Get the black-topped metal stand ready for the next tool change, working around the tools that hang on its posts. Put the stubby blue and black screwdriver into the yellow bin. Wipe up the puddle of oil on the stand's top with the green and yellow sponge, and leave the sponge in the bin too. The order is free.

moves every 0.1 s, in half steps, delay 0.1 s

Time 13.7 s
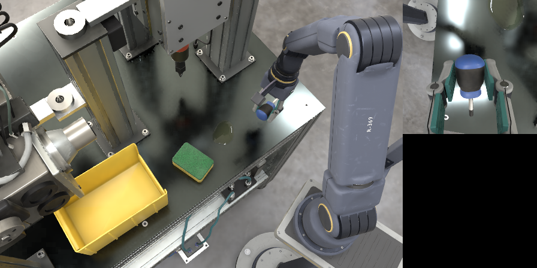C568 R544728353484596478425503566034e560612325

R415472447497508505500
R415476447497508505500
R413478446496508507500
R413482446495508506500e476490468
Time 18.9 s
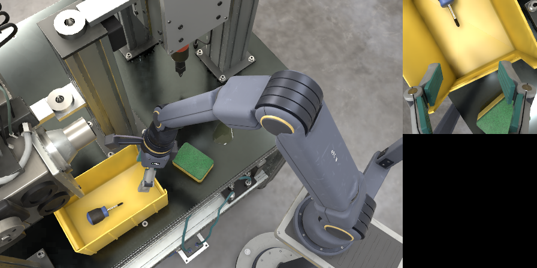C568 R472722312469593479492519598068e529612301

R551492532499532479500
R551496532499532479504
R553498528501534480500
R552500525503534481504
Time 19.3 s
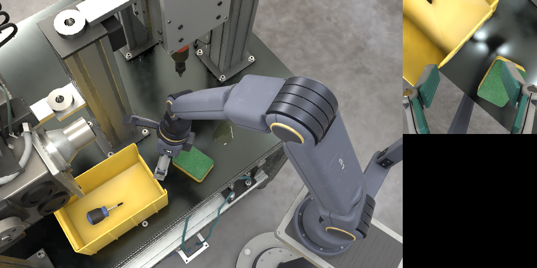C568 R483721319479597485520519596076e532609297

R551502523503532481500
R552506521504532482505
R551514518504532482500
R548522517503530484500
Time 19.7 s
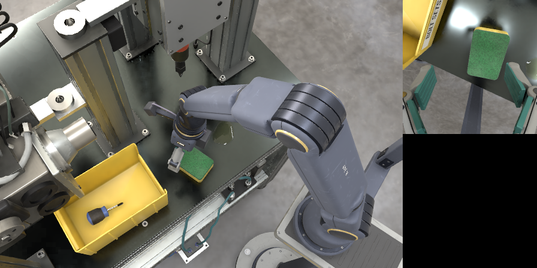C568 R495721324489599491546513588084e533607294

R532532511503522488500
R516536503504512493500
R504522500
hold
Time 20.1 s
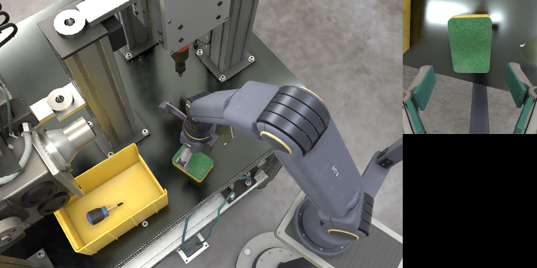C568 R501728326495600494559507580084e530610295

R500502500
hold
R500504500
R498522499
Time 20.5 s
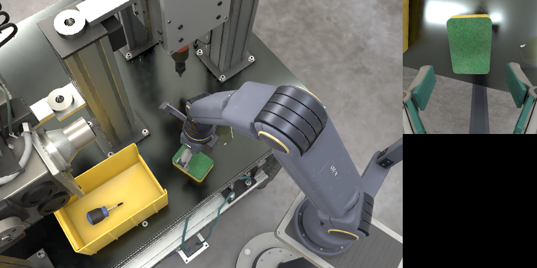C568 R501729326495600495559507580084e529610295

R498546499
R498560499
R496564498
R496552498
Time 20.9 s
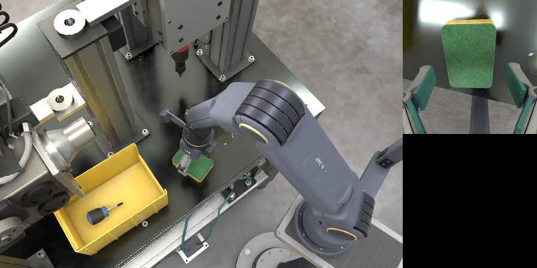C568 R500739326496600495559507580084e524615300

R499534497
R499516497
R500504500
hold
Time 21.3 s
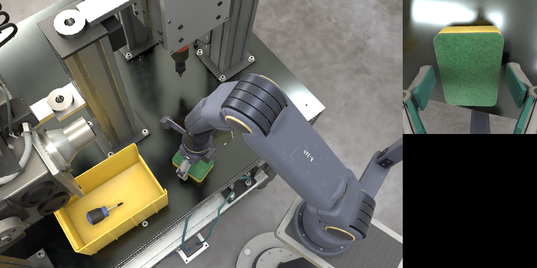C568 R500746325495600495559507581084e520620305

R500500500500500500465
R500500500
hold
hold
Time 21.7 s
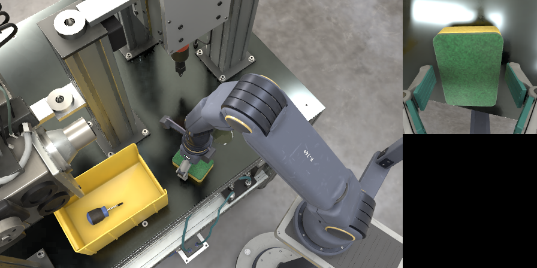C568 R500746325495600495559507581084e520620305

hold
hold
hold
hold
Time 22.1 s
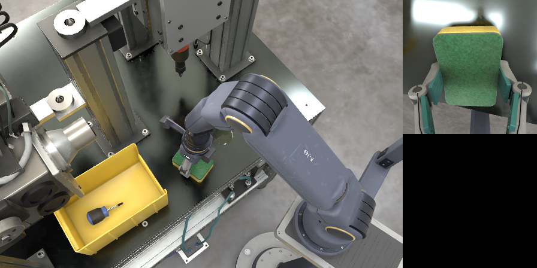C568 R500746325495600495559507580059e520620305

hold
hold
hold
hold
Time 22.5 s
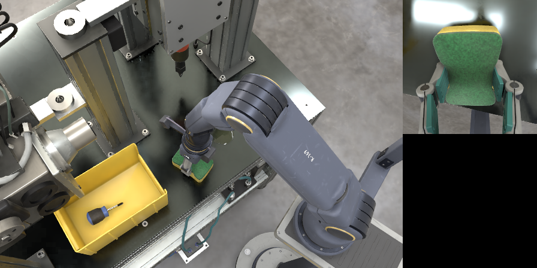C568 R500746325495600495559507580050e520620305

R502482501500494500500e507488486
R505462504500488500500e517476475
R509462509500478500500
R514474513500468500500
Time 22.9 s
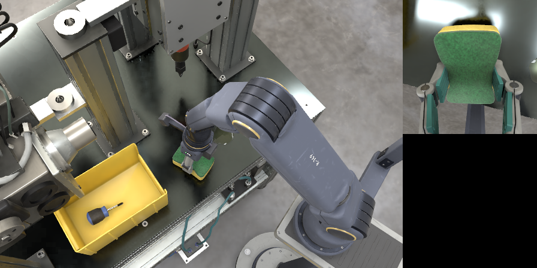C568 R501740326495600495553507584050e522617302

R514486516503464499500
R515492514503462499500
R515496514500462500500
R515498514500464500500
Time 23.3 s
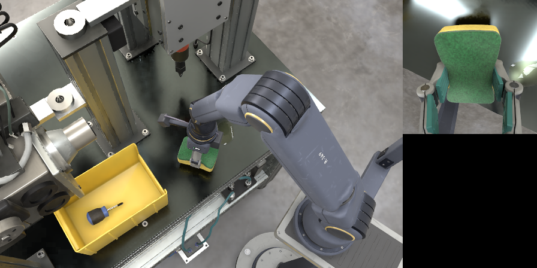C568 R504737329497600495528506596050e526615303

R514500513501464498500
R514500513501464498500
R514502516500464500500
R514502516500464500500
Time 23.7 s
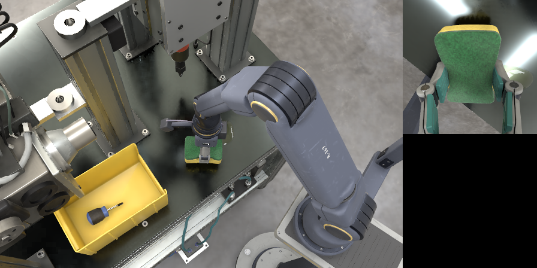C568 R507737332499600494500506600050e528614306

R515504514500464500500
R515504514498464499500
R515506514498464499500
R514508513500464500500
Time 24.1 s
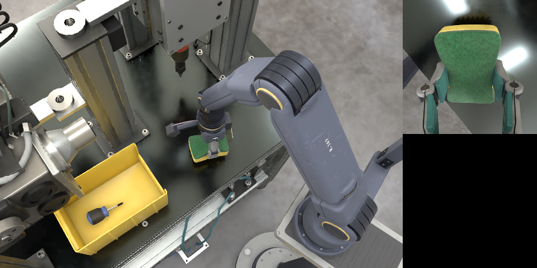C568 R511738336501600493472507596050e530615311

R514508513500468500500
R510508512500474500500
R505506507500484500500
hold
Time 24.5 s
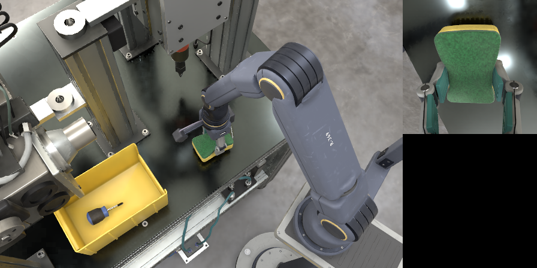C568 R513740338503600494451507587050e532616315

hold
hold
R504518502500492500500
R508534506500484500500
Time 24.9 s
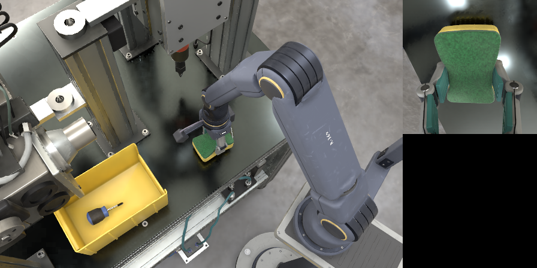C568 R513740338503600494450507586050e532616315

R514532511
R522522515500496500500
R530512521
R541506526
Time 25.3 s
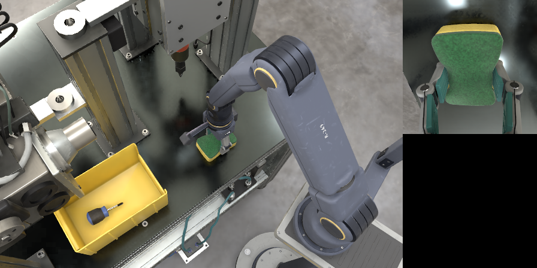C568 R517746341503600494443507582050e531620321

R544504528e519502520
R542504527e518502518
R542504527e522504519
R541504529
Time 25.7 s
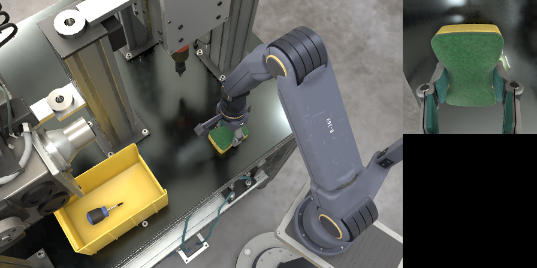C568 R526746347503600494443507582050e536620325

R538504532
R527502536
R508502539
R487504540
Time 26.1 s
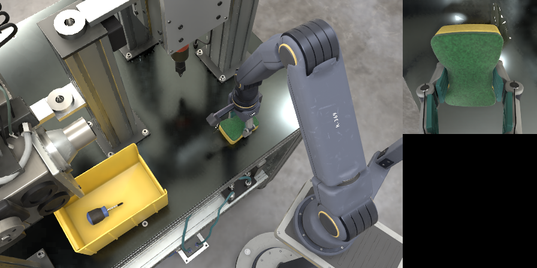C568 R532746354503600494443507582050e541621329

R471504532
R461502521
R458504500
R458504482
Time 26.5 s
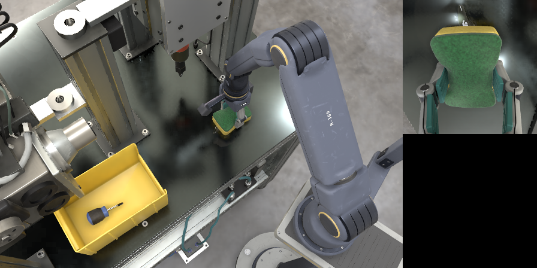C568 R526746360504600494443507582050e539624331

R458502473
R457502470
R457504470
R458504468
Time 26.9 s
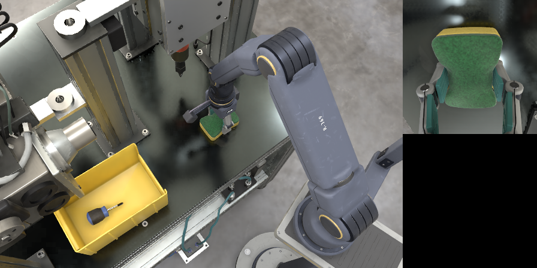C568 R517746354504600494444507582050e533624327

R458502468
R459496471
R467476477
R475454479499502502500
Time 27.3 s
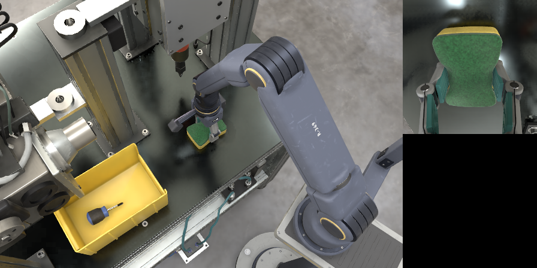C568 R508745348504600494443507582050e528624323

R468440465497506505500e513460455
R453438446497510512500e517458448
R441446433497512514500
R436456426495512515500
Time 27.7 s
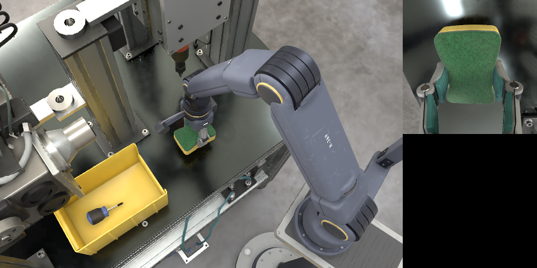C568 R500732339497600493448504585050e531616313

R435464428495512515500
R437470434496512513500
R451478449497510512500
R468486469496506507500
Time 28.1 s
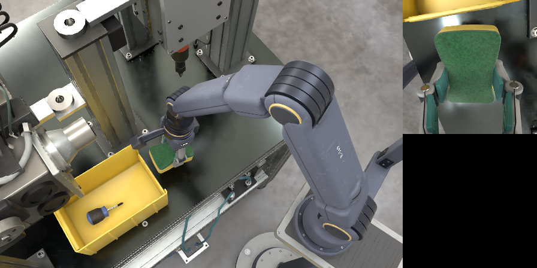C568 R486725324486599491455502589050e533611304

R485494486
R494498495499502502500
hold
hold
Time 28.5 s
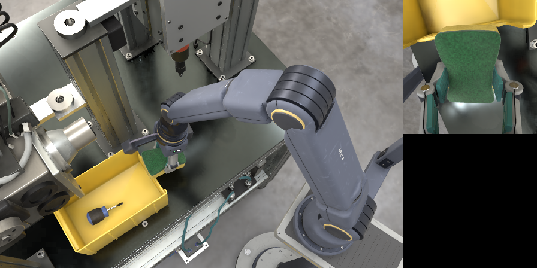C568 R483724321483598491458502591050e533610302

R486494489498502504500
R469490472496506507500
R447486454496510509500
R431486442495516511500
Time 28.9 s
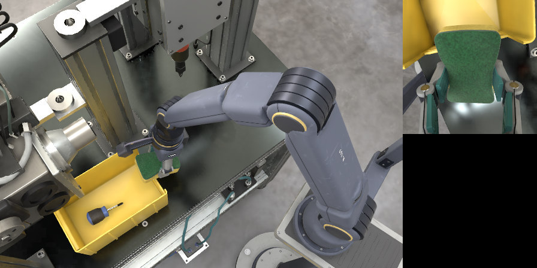C568 R478722317480597490461502592050e533610301

R425498439493518510500
R430514448492520507500
R451542469493520501500
R472568489495518497500
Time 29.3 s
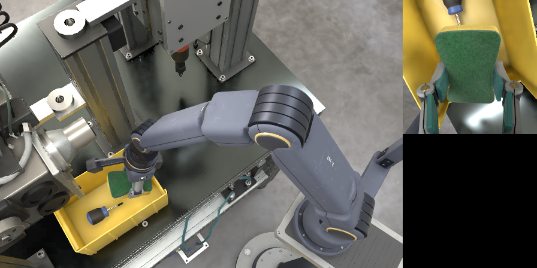C568 R462723305473595488474505596050e526612297

R487576498497510496500
R497570501499504497500
R501552503
R501534503500500500526
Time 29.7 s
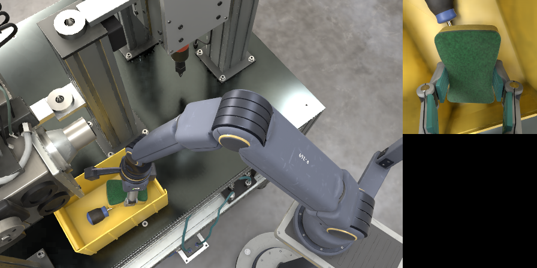C568 R460739304475596488481507598050e516622300

R502518501
hold
hold
hold
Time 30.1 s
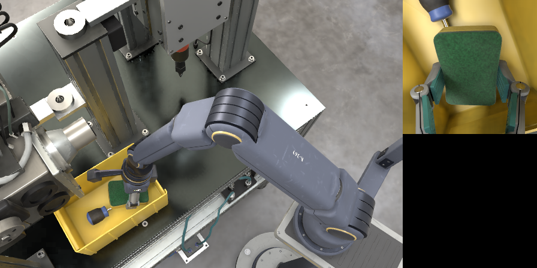C568 R460742305475596488481507598062e513625302

hold
hold
hold
hold
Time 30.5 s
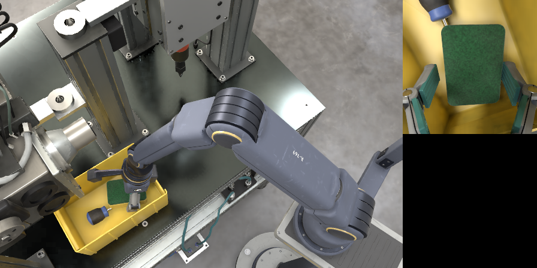C568 R460742305475596488481507598076e514625302

hold
R500480500e507486486
R500456500e519472476
R504432502499502502500e536458473
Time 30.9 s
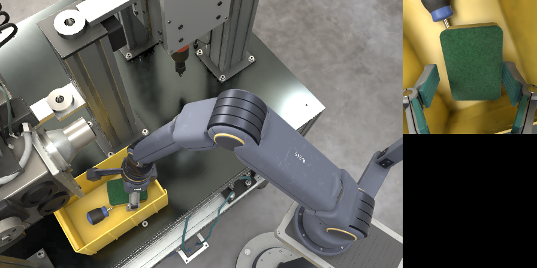C568 R460739305474596488481507598076e514624301

R509414504497504501520e549450473
R519408507496506498500
R526408510496506498500
R539414517498504499500
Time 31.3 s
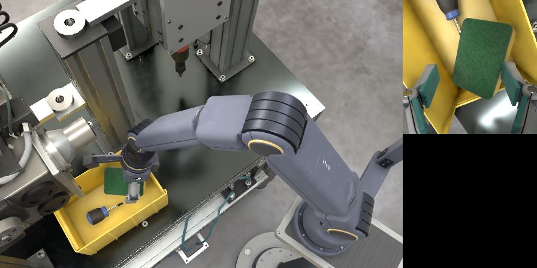C568 R463720306474596487484509598076e524613295

R551424523
R563448526501498498500
R572470526503494499500
R561488521503494499500
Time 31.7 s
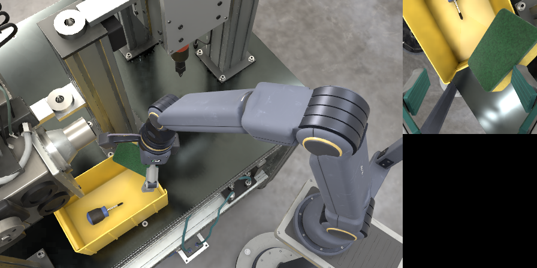C568 R475706311474596487484509598096e539604292

R542498514503494499500
R521500508
R505500503
R502500501
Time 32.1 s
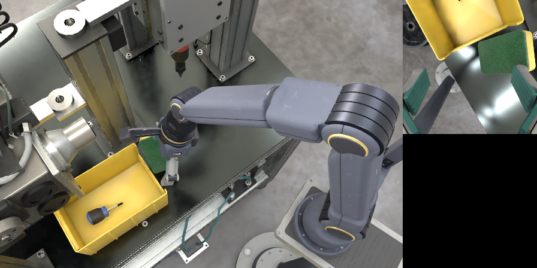C568 R483705313474596488481507598096e546602291

hold
hold
hold
hold
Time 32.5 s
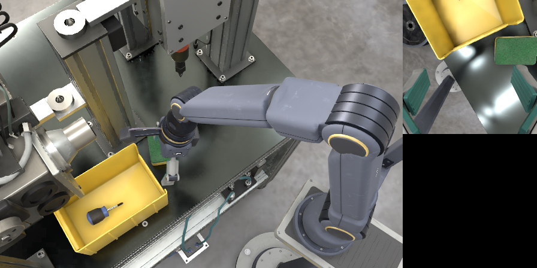C568 R483705313474596488481507598096e546602291

hold
R499506506504490500500
R500510513507478499500
R502512519510472498500
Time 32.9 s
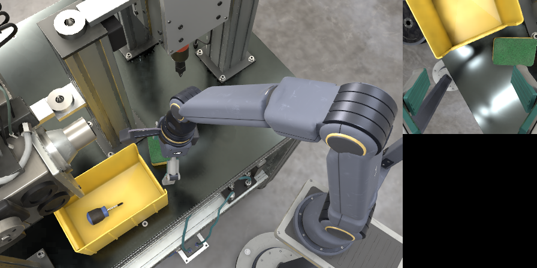C568 R483706314475596488475505597096e546602291

R502514519512468499500
R502514519510466498500
R501512521510468498497
R501514521510468498500
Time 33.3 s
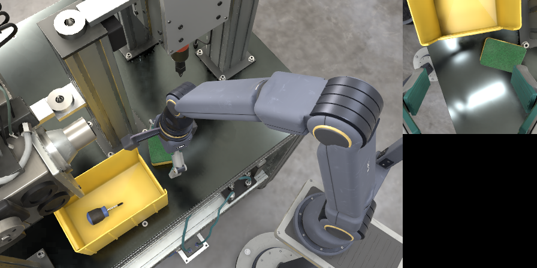C568 R483708319479597490453499588096e543603294

R501514521510466498500
R499514520510466498500
R499514520510466498500
R501514521508468497500
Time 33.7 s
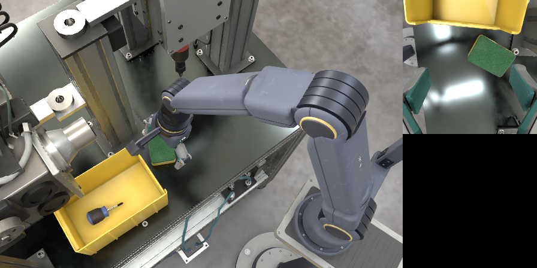C568 R483712323483598492431493572093e540605297

R501514521508468497500
R500514518508466497500
R497512519508466497497
R497512519508466497500
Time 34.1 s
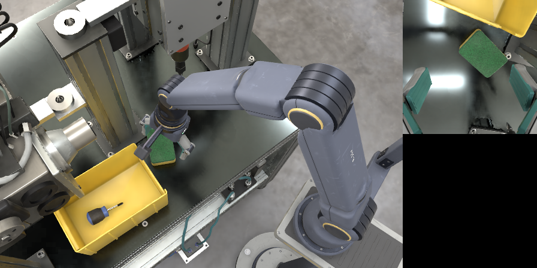C568 R483715327487599494415491551093e537607301

R497514519506466496496
R497512521506466496500
R497512519506466496500
R494512517506466496500
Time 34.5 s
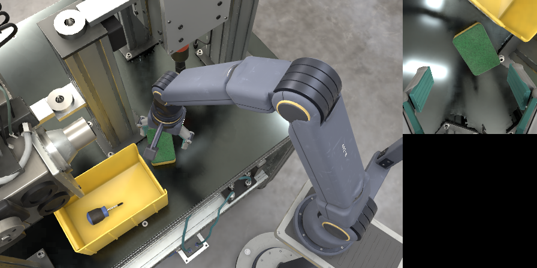C568 R483717332491599496404492527089e535610305

R494514517504466495500
R491514518504466497500e482516514
R489516519502466496496
R485520517502466496500
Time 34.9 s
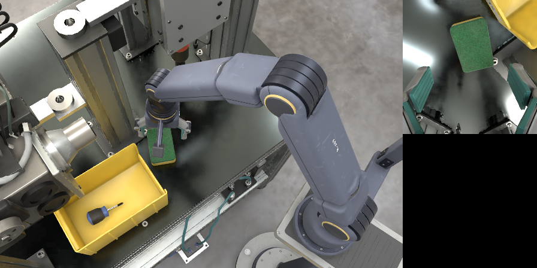C568 R481721336495600497400495500089e532613308

R486526515502468496500
R490532511501478498500
R493534505500488500500
R496522503
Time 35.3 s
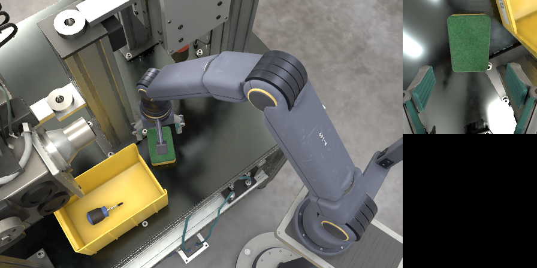C568 R478727339498600497402497479085e527618313

R500508500
R500500500500500500500
hold
R500500500
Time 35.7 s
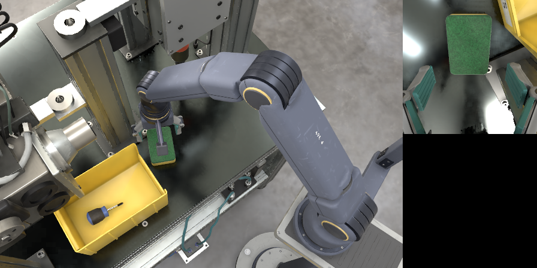C568 R478729339498600497402497478085e526620314

R501504498
R501524498
R502546496500502500500
R500562496
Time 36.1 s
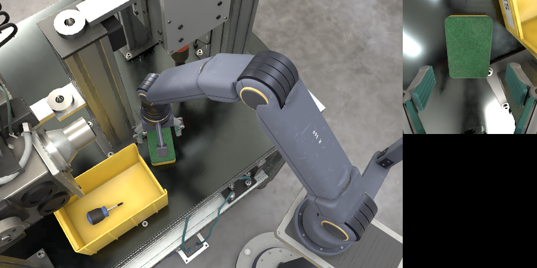C568 R478732338498600497402497478085e525621315

R499566497
R498552499
R500534500500500500500
R500516500
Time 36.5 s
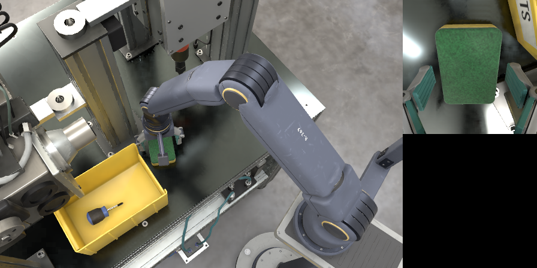C568 R478745338498600497402497479085e519628318

hold
R500500500
R500500500500500500464
hold
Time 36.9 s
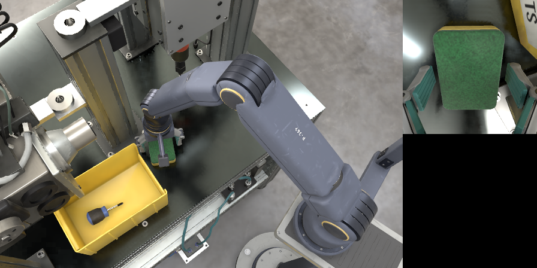C568 R478746338498600497402497479085e519630319

hold
hold
hold
hold
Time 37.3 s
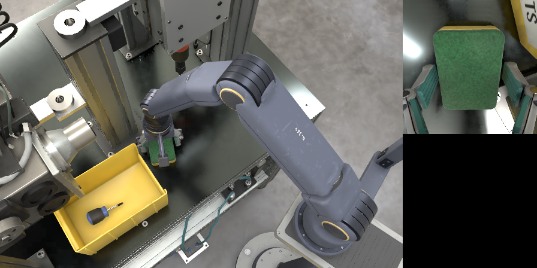C568 R478746338498600497402497479075e519630319

hold
hold
hold
hold
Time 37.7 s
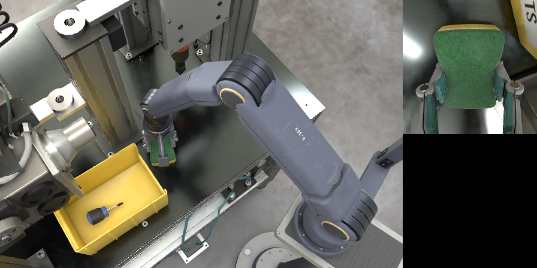C568 R478746338498600497402497479050e519630319

hold
hold
R500480500
R501456498500502500500
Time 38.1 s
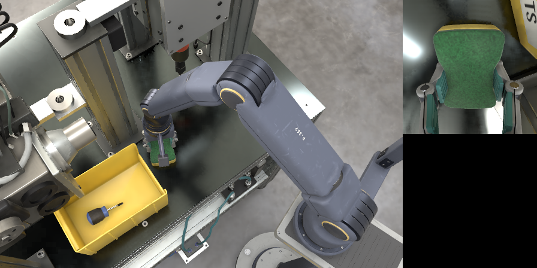C568 R478746338498600497402497479050e519630319

R505436494499510502500
R512426490498520504500e537448469
R513428486497526505500e538450467
R513440482495532506500e539456470
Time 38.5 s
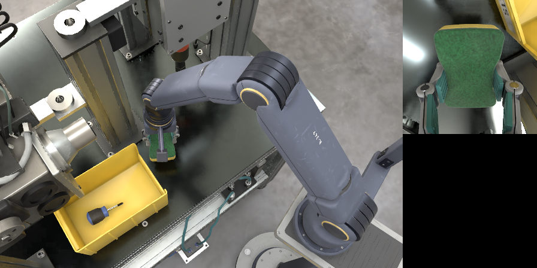C568 R480731336495600496401495490050e525621314

R509450478495534506500
R503458475493534505500
R497466474493534505500
R493472472493532505500
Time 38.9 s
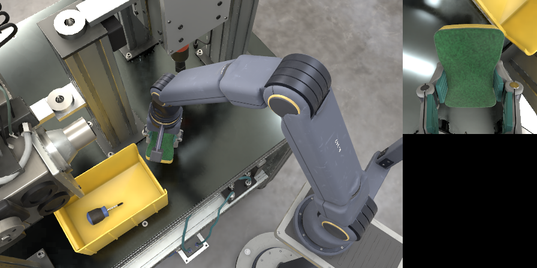C568 R481720331489599494402490516050e533612308

R492478476494528504500
R493484483496522505500
R496492489
hold
